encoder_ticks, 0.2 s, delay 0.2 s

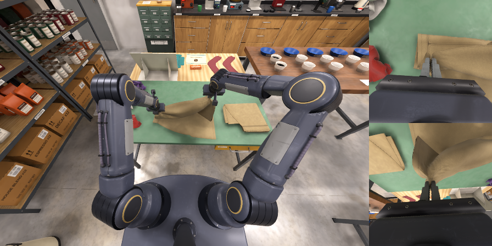R joints 5 38 22 88 -58 44 -136, 622 -159 1060, 47 0 -88, -1 100 0, 4. L joints -16 54 -22 90 -13 12 13, 626 183 914, 46 0 -89, 0 -100 0, 5. Torso joints 589. Base. Head 0 55. Camera 46 0 1592, 57 0 -82, 0 -100 0
2104,2485,2302,3044,1392,2543,498,4,1867,2658,1793,3070,1901,2183,2201,5,589,0,0,2048,2048,2674

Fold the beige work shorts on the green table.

2087,2496,2270,3035,1329,2477,548,0,1855,2663,1774,3077,1901,2126,2210,2,589,0,0,2048,2048,2674
